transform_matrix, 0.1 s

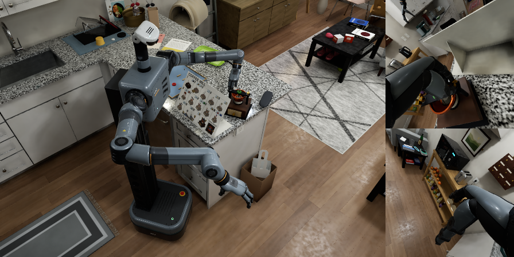R 628 -446 399, 0 0 -100, 100 7 0, 96, tips 16 -13 122, 29 106 123, 6 107 124, -18 107 121. L 407 538 189, -3 -5 -100, -8 100 -5, 8, tips 17 -34 124, 25 -61 125, 6 -56 125, -14 -43 56. Base. Camera 686 -1133 1494, -23 66 -71, 95 30 -2
right matrix: -0.067 0.998 -0.002 0.628 0.998 0.067 0.001 -0.446 0.001 -0.002 -1.000 0.399; gripper: 0.096; thumb: 0.016 -0.013 0.122; index: 0.029 0.106 0.123; middle: 0.006 0.107 0.124; ring: -0.018 0.107 0.121
left matrix: -0.997 -0.076 -0.030 0.407 -0.075 0.996 -0.050 0.538 0.034 -0.048 -0.998 0.189; gripper: 0.008; thumb: 0.017 -0.034 0.124; index: 0.025 -0.061 0.125; middle: 0.006 -0.056 0.125; ring: -0.014 -0.043 0.056
base: 0.000 0.000 0.000

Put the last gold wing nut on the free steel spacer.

right matrix: -0.067 0.998 0.000 0.628 0.998 0.067 0.001 -0.446 0.001 0.000 -1.000 0.399; thumb: 0.017 -0.012 0.122; index: 0.029 0.107 0.123
left matrix: -0.997 -0.076 -0.023 0.407 -0.074 0.996 -0.055 0.538 0.027 -0.053 -0.998 0.187; gripper: 0.000; thumb: 0.018 -0.046 0.120; index: 0.024 -0.054 0.123; middle: 0.006 -0.051 0.122; ring: -0.013 -0.043 0.056
